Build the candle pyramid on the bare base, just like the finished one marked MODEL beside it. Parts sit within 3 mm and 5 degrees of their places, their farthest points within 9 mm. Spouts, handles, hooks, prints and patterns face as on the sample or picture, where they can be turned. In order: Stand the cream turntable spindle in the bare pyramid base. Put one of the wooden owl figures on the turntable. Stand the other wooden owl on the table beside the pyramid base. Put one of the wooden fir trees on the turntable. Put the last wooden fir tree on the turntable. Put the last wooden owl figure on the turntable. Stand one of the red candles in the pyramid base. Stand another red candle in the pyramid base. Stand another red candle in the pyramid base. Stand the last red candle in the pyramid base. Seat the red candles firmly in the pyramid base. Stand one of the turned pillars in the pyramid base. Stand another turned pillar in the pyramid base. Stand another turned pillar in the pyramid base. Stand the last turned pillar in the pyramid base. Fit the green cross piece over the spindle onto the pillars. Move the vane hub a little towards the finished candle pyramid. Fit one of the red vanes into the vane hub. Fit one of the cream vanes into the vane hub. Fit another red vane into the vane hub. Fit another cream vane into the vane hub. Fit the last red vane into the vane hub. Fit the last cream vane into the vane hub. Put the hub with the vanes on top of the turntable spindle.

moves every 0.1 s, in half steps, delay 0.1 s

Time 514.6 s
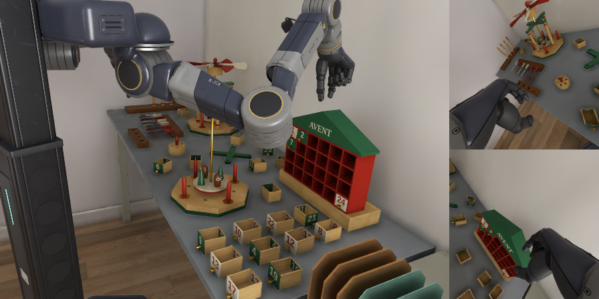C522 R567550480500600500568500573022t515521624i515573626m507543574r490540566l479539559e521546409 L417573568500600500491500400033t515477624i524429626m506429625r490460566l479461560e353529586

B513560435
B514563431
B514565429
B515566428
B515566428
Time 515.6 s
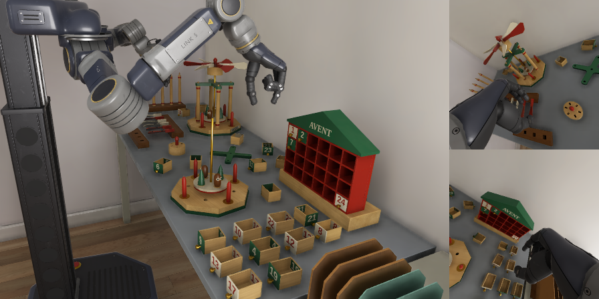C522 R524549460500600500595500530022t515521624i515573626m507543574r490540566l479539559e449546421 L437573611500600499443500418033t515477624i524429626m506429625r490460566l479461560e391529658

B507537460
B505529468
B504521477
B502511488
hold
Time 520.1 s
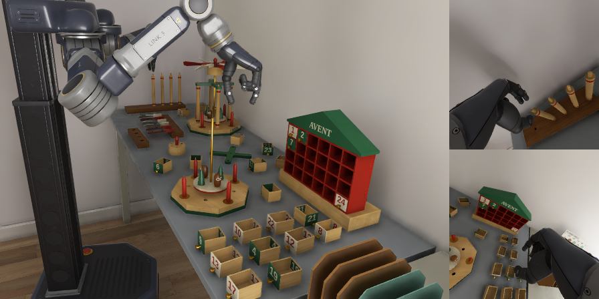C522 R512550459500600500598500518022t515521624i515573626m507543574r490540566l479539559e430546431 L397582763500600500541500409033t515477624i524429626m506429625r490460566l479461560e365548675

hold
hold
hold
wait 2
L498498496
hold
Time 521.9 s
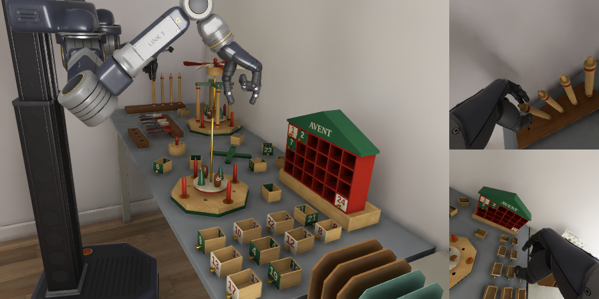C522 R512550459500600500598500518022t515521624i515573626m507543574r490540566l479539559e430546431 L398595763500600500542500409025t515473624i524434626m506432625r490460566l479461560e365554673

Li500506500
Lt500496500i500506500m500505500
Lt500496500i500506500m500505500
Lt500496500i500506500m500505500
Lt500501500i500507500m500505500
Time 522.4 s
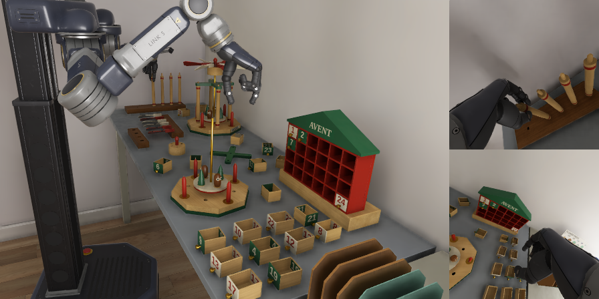C522 R512550459500600500598500518022t515521624i515573626m507543574r490540566l479539559e430546431 L398596763500600500542500409012t515468625i524442626m506439626r490460567l478461560e365555673

Lt500497499i499502499m500501499r500500499l500500499
Lt500492497i499503498m500502498r500500498l500500498
Lt501486496i499503498m500503498r500500497l501500497
L498496498t501489497r500500497
L498482498t501490497m500505498r500500497l501499497
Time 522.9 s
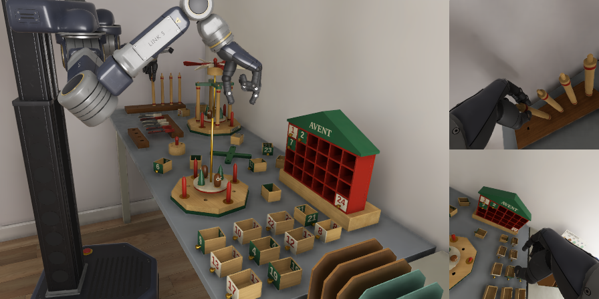C522 R512550459500600500598500518022t515521624i515573626m507543574r490540566l479539559e430546431 L398596763500600500542500409010t515466624i524444626m506439625r490460564l479461558e365555673

L498466500t501490497i499505498r500500497
L498462500m500506498r500500497l500500498
L498466498t501489497r500500497l500500498
L498480498m499506497l500500498
Li498505498r500499497l500499498
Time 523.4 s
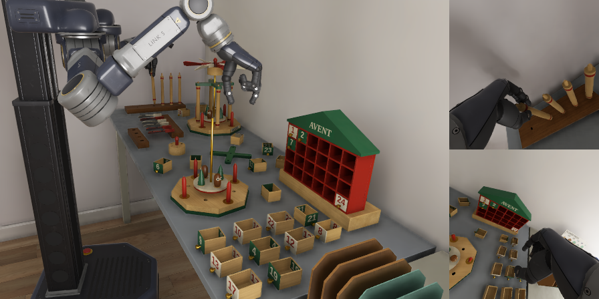C522 R512550459500600500598500518022t515521624i515573626m507543574r490540566l479539559e430546431 L398588763500600500542500409009t515466624i524444625m507439625r490460560l479460554e365552674

Lt502488496l500499498
Ll500499498
L498498498i499506498m500506498r499499498
Ll500499499
hold
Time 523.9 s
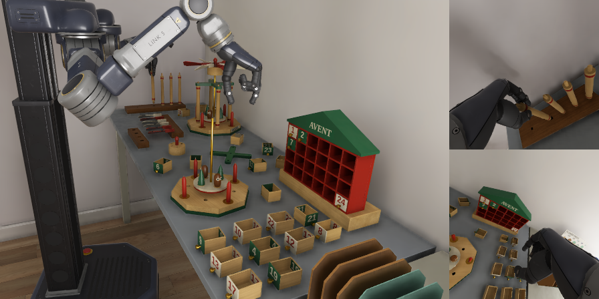C522 R512550459500600500598500518022t515521624i515573626m507543574r490540566l479539559e430546431 L398588763500600500542500409009t516465624i524444625m506439625r490459557l478459551e365552674

Lt501488496m500507497r500498499
hold
L498498498
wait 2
L505472492498502500500t501487496m500508497e498480504
L513444487498506502500
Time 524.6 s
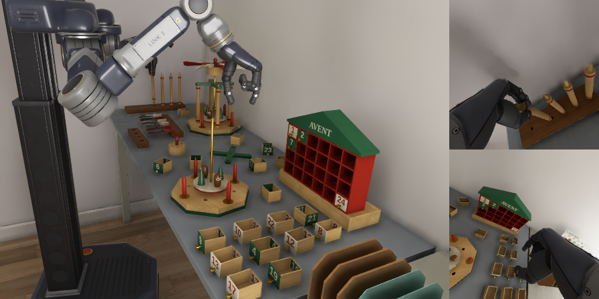C522 R512550459500600500598500518022t515521624i515573626m507543574r490540566l479539559e430546431 L397588763500600500542500409009t516465624i524444625m506439625r490457556l478458551e365552674

L519418481500510504500i498507497
L526408474498512504500t501486495
L533408458498518502500
L539422441500524502500e484470501
L538444425500530502500
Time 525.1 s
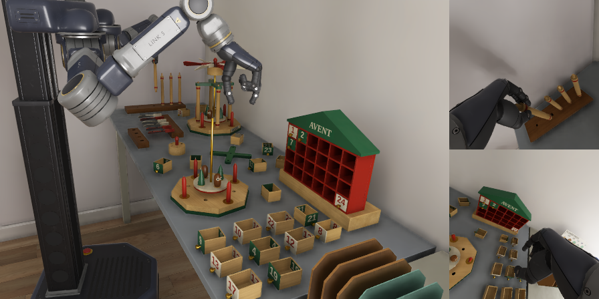C522 R512550459500600500598500518022t515521624i515573626m507543574r490540566l479539559e430546431 L404568757498600499532500405008t515465624i524445625m506440625r490457556l478458551e365542675

L541466411498534500500
L541486405498534500500
L542496401498536500500e471522486
L542500401498536498500e473520486
L542500401498536498500e481522488
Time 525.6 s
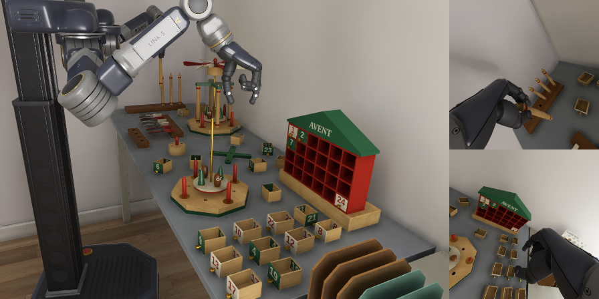C522 R512549459500600500598500518022t515521624i515573626m507543574r490540566l479539559e430546431 L416559733496600500501500400008t515465624i524445625m506440625r490457556l478458551e357544673

L542500399498536498500e494518494
L542500399496536498500e498518496
L542500401496538498500e504514498
L542500401498538500500t501487496i499505499m500509496e508512501
L542500401498536498500e514510503
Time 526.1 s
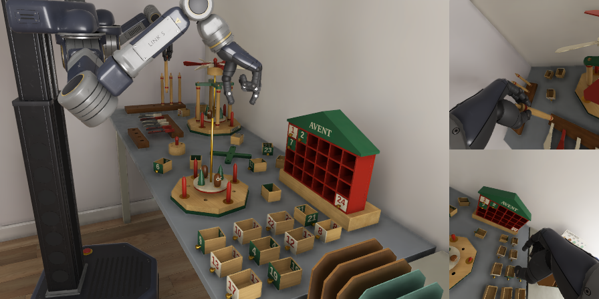C522 R512550459500600500598500518022t515521624i515573626m507543574r490540566l479539559e430546431 L428559706498600500467500406008t516465624i523446625m506439626r490457556l478458551e354549671

L542500401498536498500e520508506
L542500401498536500500e525506510
L542498403498536500500e531502512
L542498403496536498500e537500513
L542498403496536500500e545500516
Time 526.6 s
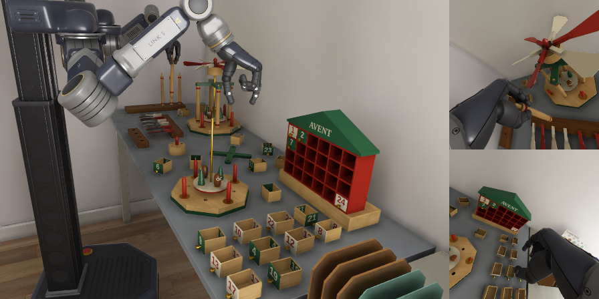C522 R512550459500600500598500518022t515521624i515573626m507543574r490540566l479539559e430546431 L440559679498600501437500422007t516465624i524446625m506439625r490457556l478458551e360551673

L542498403498536500500e551490516
L542498403498536498500t500489497i499503499m500508496e541466515
L542500403498536500500t500491497i499502499e549464516
L540498403498536500500t500489497i499503499e565474513
L542498403498536498500t500490497i499502499m500507497e573484510
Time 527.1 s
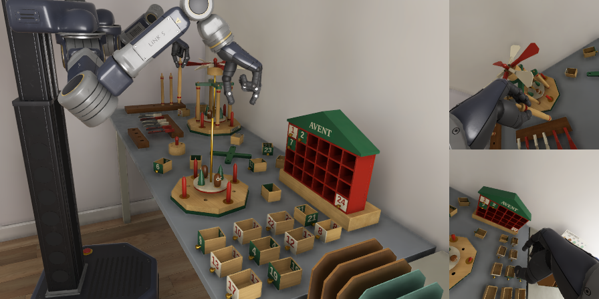C522 R512550459500600500598500518022t515521624i515573626m507543574r490540566l479539559e430546431 L452559652498600500414499448008t516465624i523446625m506440625r490457556l478458551e373545677

L542498403498536498500t500489496i499503498m499508496e582486504
L542498403498536500500t499491497i500502499m499507497e586484501
L542498403498536500500e591484493
L542498403498536500500e593484485
L540498403498536500500e592486479
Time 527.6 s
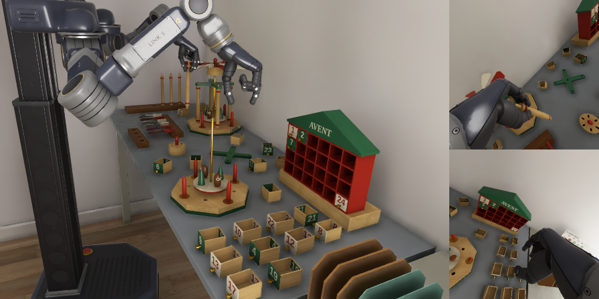C522 R512550459500600500598500518022t515521624i515573626m507543574r490540566l479539559e430546431 L464559625498600500402498481008t516465624i524446625m505440625r490457556l478458551e396540677

L540498403498536500500t499489496m500508496e591486471
L542498403498536500500i499503499e589490465
L541498405498534500500t500488496m500509496e583494462
L539498405498534498500t500487496i499504499m500510496e584508450
L540498403498536498500e581508444
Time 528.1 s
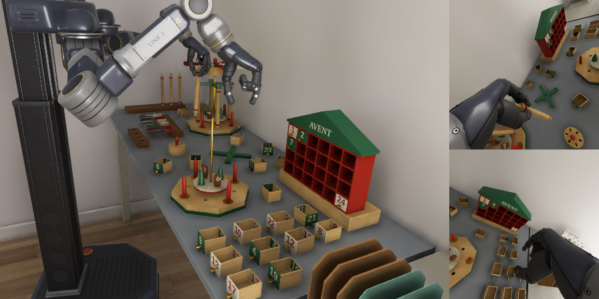C522 R512550459500600500598500518022t515521624i515573626m507543574r490540566l479539559e430546431 L476559597497600499401497515007t516465624i524446625m505439625r490457556l478458551e421536669

L542500403498536500500
L541498405498536500500
L539498405498536500500
L539498405498536500500e558498430
L539498405498536500500e552494428
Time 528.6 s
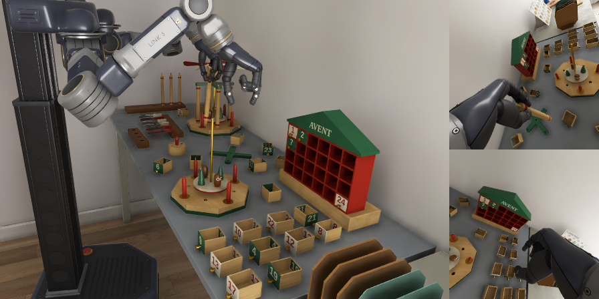C522 R512550458500600500598500518022t515521624i515573626m507543574r490540566l479539559e430546431 L488558570496600499412497548007t516465624i524446625m506439625r490457556l478458551e442537652

L541498405498536500500e548496421
L541498405498536500500e545496415
L541498407498534498500e539494413
L541498407498534498500e533494406
L539502407498534500500t498487496i500501500m500511495e528496398
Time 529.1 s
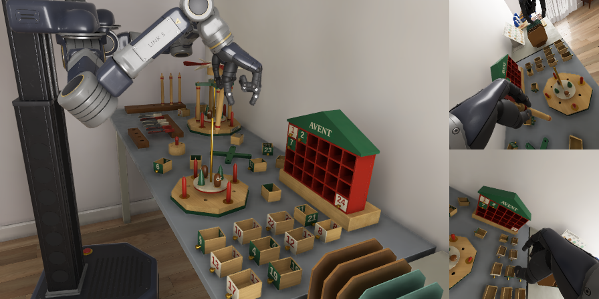C522 R512550458500600500598500518022t515521624i515573626m507543574r490540566l479539559e430546431 L500558543495600500433497575006t516464624i523448625m506439625r490457556l478458551e455535629

L537508407498532500500e520496393
L533524410498526498500e510504400
L525544416498518496500e503510410
L516566429496506494500
L507580440497498492500
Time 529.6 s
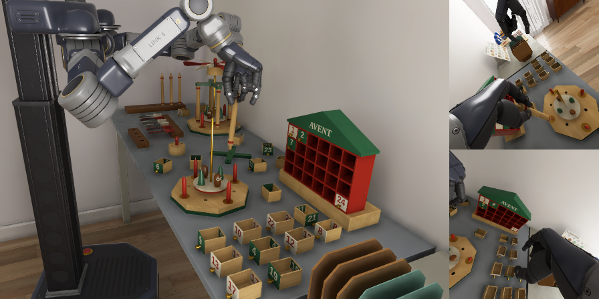C522 R512550458500600500598500518022t515521624i515573626m507543574r490540566l479539559e430546431 L510564517496600501456497590006t516464624i524448625m506439625r490457556l478458551e459535602

L502586450497492492500
L497584458496490494500
L496568468496490494500
L496546478
L497522492498496498500
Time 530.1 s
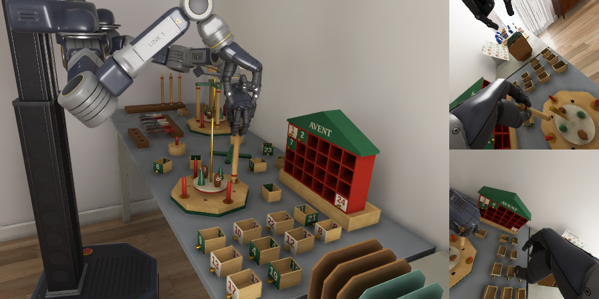C522 R512550458500600500598500518022t515521624i515573626m507543574r490540566l479539559e430546431 L511586503502600499451502587006t516464624i524448625m506439625r490457556l478458551e457545592

Le502496498
hold
L498496502
hold
L498498502500494500500
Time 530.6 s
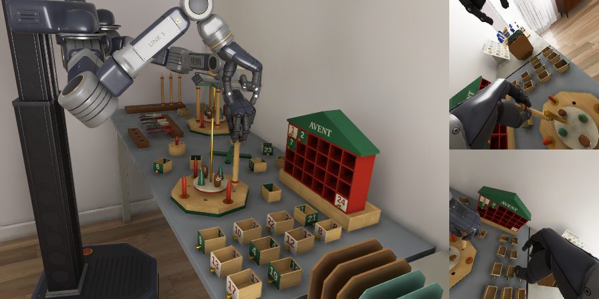C522 R512550459500600500598500518022t515521624i515573626m507543574r490540566l479539559e430546431 L511589501502600498449503586006t516464624i524448625m506439625r490457556l478458551e457546592

L498500502498486500500
L498502504498478498500
L496506504500474498500
L498504504500474500500
L498504502498476500500
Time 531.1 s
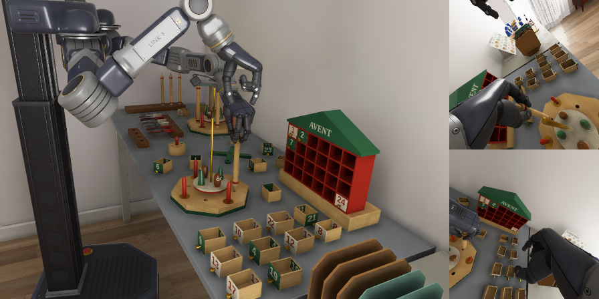C522 R512550458500600500598500518022t515521624i515573626m507543574r490540566l479539559e430546431 L511590501503600498437504578006t516464624i524448625m506439625r490457556l478458551e457546593

L498502502498480500500
L498502504500486500500
hold
hold
hold
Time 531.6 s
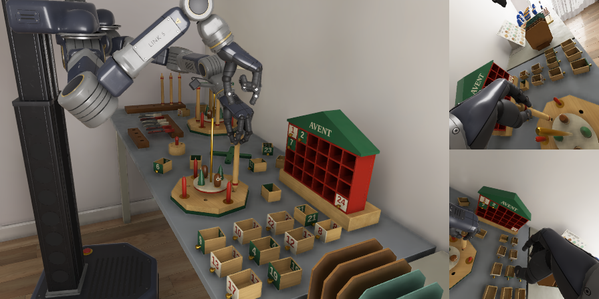C522 R512550458500600500598500518022t515521624i515573626m507543574r490540566l479539559e430546431 L511591502503600498426504567006t516464624i524448625m506439625r490457556l478458551e457545593

hold
L496498504t497487495i500500499m500512494
hold
hold
hold
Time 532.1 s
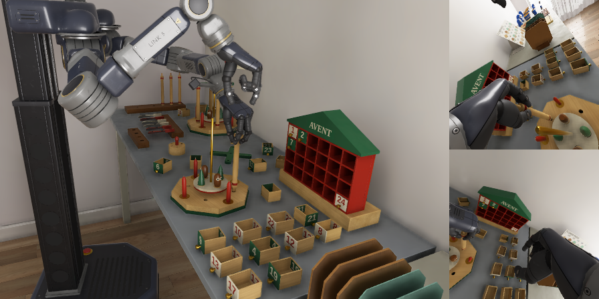C522 R512550458500600500598500518022t515521624i515573626m507543574r490540566l479539559e430546431 L511591502504600498426504567006t515464624i524448624m506439625r490457556l478458551e457545593

L498502502502498500500
L496504500502498498500
L496504498502500498500
L496504500
L496504502
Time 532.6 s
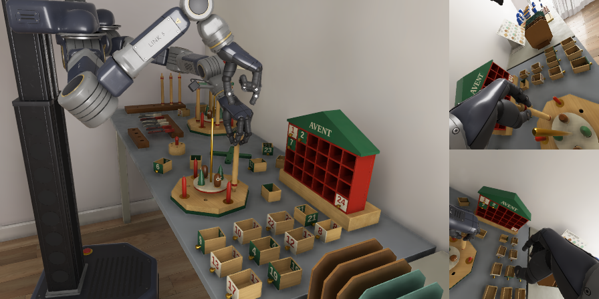C522 R512550458500600500598500518022t515521624i515573626m507543574r490540566l479539559e430546431 L511592501504600499425503567006t515464624i524447624m506439625r490457556l478458551e457545592

L498506502i500499501
hold
L498502502
Li499501499
hold
L496502504t499485495i499502499m499514493
L496510504t499484494
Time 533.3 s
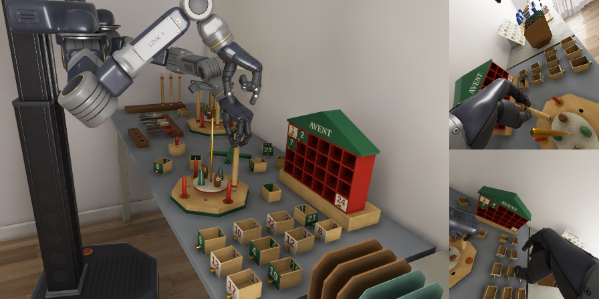C522 R512550458500600500598500518022t515521624i515573626m507543574r490540566l479539559e430546431 L511593501504600499425503567007t515464624i523447624m506439625r490457556l478458551e457546592

L498516504t499483494
L498514504m499514493
hold
hold
hold
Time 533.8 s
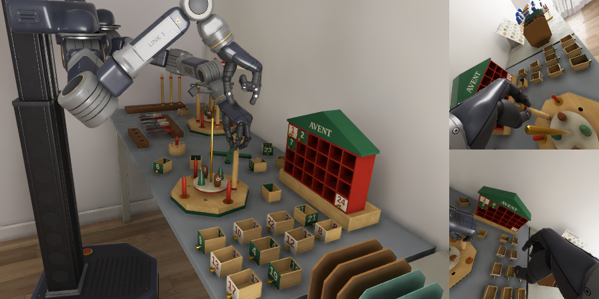C522 R512550458500600500598500518022t515521624i515573626m507543574r490540566l479539559e430546431 L511596502504600499425504567006t515464624i523447624m506439625r490457556l478458551e457547592

L498506502
L498512502
L496512502
hold
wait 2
L498514504
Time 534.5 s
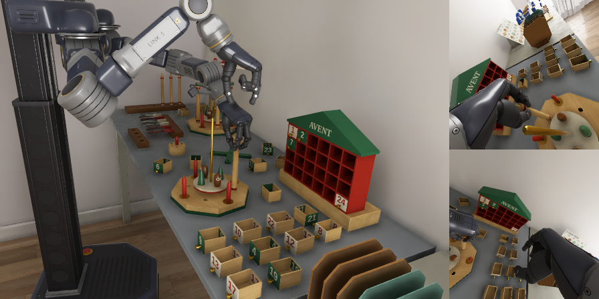C522 R512550458500600500598500518022t515521624i515573626m507543574r490540566l479539559e430546431 L511596502505600499426504567006t515464624i523447624m506439624r490457556l478458551e457548592

L498520506
Lt499484494i499506498
Lt501488495i499507497m500507498
Lm500504500
Lt500491496
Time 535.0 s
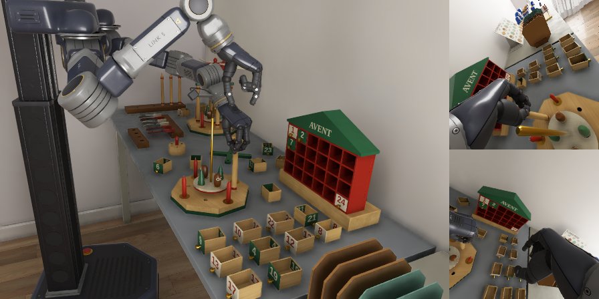C522 R512550458500600500598500518022t515521624i515573626m507543574r490540566l479539559e430546431 L511599501504600499426504567000t517456621i523447624m506446621r490457555l478458551e457549592

L500502504t500492497i498507498
L496502494t499493498
L495500484t499495498i498506498m500503499e498490476
L495498486i499507498
L496498494t500495498
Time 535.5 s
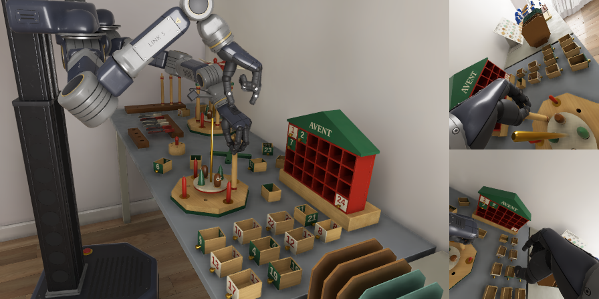C522 R512550459500600500598500518022t515521624i515573626m507543574r490540566l479539559e430546431 L510599500504600499425503567000t517456622i523448625m506447623r490457555l478458551e456548590

Li499506498m500501500
hold
Lt500495499
L498498500
L498498496
L496498496t500499499i500501499m500498501r500501502l500501501
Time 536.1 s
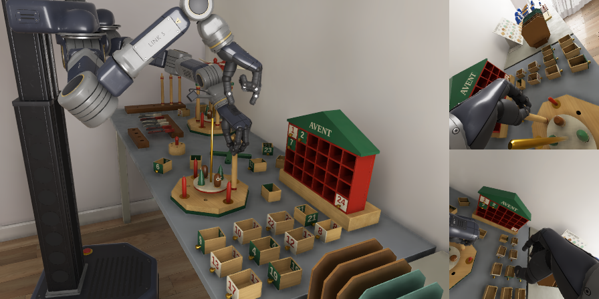C522 R512550459500600500598500518022t515521624i515573626m507543574r490540566l479539559e430546431 L510599498504600499425503567000t516457623i523449625m506448623r490457555l478458551e456548589

Lt499505501i500495500m500494502r500502506l501501503
Lt499510501i501491500m500491502r500501506l501503506
L498500502t499511502r500502509l501502507
Lt499509502i500494501
L498496502t500506501i500495501m500496501
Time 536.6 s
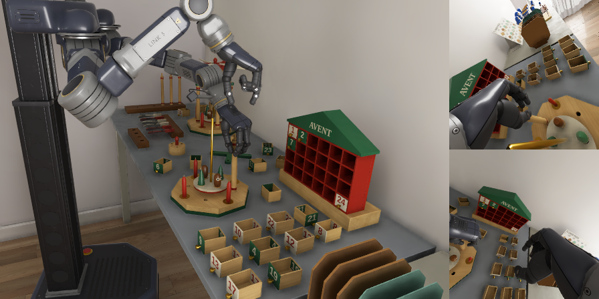C522 R512550458500600500598500518022t515521624i515573626m507543574r490540566l479539559e430546431 L510599498504600499425503567012t515467624i524440625m506439625r490459564l479461558e456548588

L496480502t500509500i500490500m500490500l500500501
L496462502i500491500
L496450504
L496446504
L496454504
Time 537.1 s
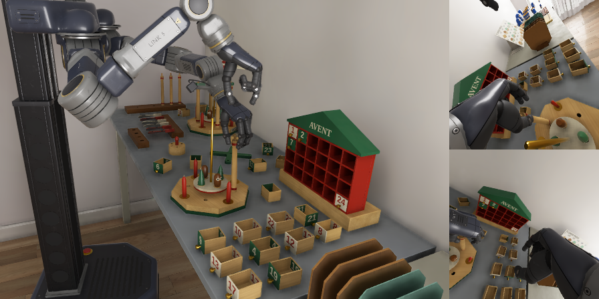C522 R512550458500600500598500518022t515521624i515573626m507543574r490540566l479539559e430546431 L510591498504600499425504567032t515476624i524430626m506429625r490460566l479461559e457545588

L496466502
L496482502
hold
hold
hold
L496482524498492500500e504490522
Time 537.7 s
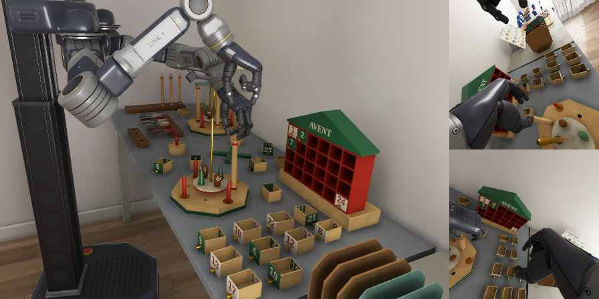C522 R512550458500600500598500518022t515521624i515573626m507543574r490540566l479539559e430546431 L510585498504600499425503567032t515477624i524430626m506429625r490460566l479461559e457542588

L494464550498484500500e511480541
L493448570498476500500e510474557
L492440582498472500500e507472563
L491436588496470500500e503474566
L489438591498470500500e501474566
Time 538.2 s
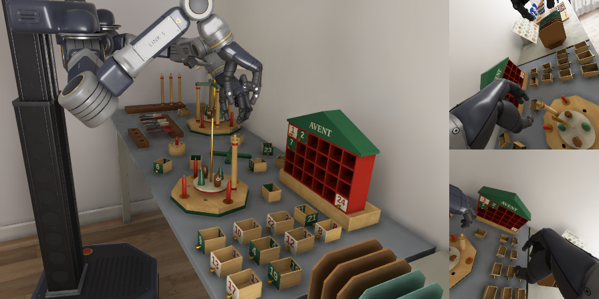C522 R512550459500600500598500518022t515521624i515573626m507543574r490540566l479539559e430546431 L509575511505600498415505553032t515477624i524430626m506429625r490460566l479461559e459536601

L487440593498470500500e495470566
L480452597498470502500e491476567
L476462600498472502500e486484571
L472472602500476502500e482492571
L468482604500478502500e476496576
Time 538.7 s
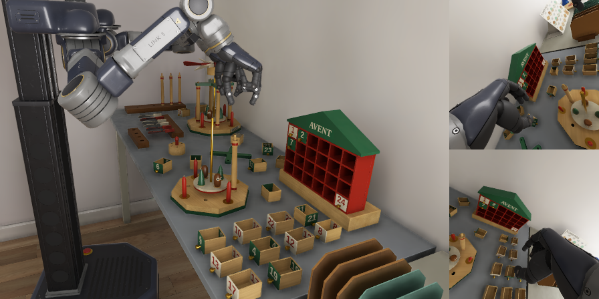C522 R512550458500600500598500518022t515521624i515573626m507543574r490540566l479539559e430546431 L505561537506600497404506527032t515477624i524430626m506429625r490460566l479461559e457530621

L464490604500478502500e470498580
L464494606500478502500
L462496603500480502500
L462498603500480504500e454506575
L464498604500480504500
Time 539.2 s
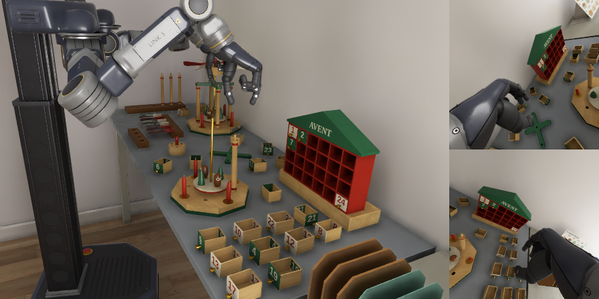C522 R512550458500600500598500518022t515521624i515573626m507543574r490540566l479539559e430546431 L496558565506600497400506507032t515477624i524430626m506429625r490460566l479461559e448531643

L464496606498480502500
L462496603498480502500e437514567
L462496603500480502500e431508563
L464496604500480502500e427512557
L462498603500480502500e424518550
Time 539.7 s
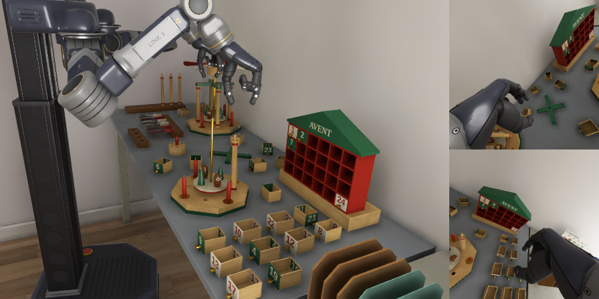C522 R512550459500600500598500518022t515521624i515573626m507543574r490540566l479539559e430546431 L486557594505600496401504488032t515477624i524430626m506429625r490460566l479461559e431533662

L464498604500480502500e418520548
L464496604498478502500e415518542
L462496603498478502500e413518533
L462496601500480500500e416524526
L464496602500480500500e418522518
